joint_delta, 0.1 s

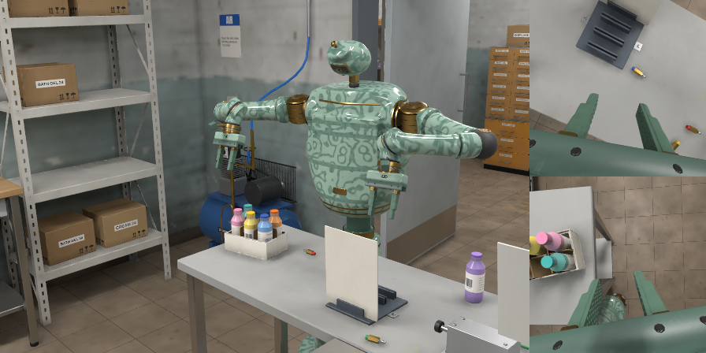R joints 80 73 -67 128 -138 106 19, 429 -318 242, 35 0 -93, 1 -100 0, 44. L joints 78 68 -71 116 -141 98 21, 485 337 200, 36 3 -93, 7 -100 0, 53. Torso joints 384. Base. Camera 1972 1072 765, -76 -59 -26, -61 79 -3

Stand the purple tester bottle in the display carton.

R500500500500499501500500 L485550513468502488518500 B500500500
